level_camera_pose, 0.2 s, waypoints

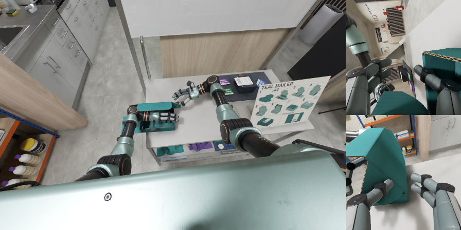R 19 621 460, -88 45 -14, -6 18 98, 34, tips 0 -29 145, 12 22 147, -12 22 147. L 11 649 338, 98 19 -5, -18 96 20, 42, tips 0 29 145, 12 -30 147, -12 -30 147. Base. Head -7 60. Camera 755, 0 87 50, 100 0 0
R505655365412545486494518598034t500500500i500500500m500500500 L503662334598519495482596520042t500500500i500500500m500500500 B500500500 E500500

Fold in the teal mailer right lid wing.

R508656366412545486493517598036t500499500i500501500m500501500 L502665334598521494481596519072t500531500 B500499500
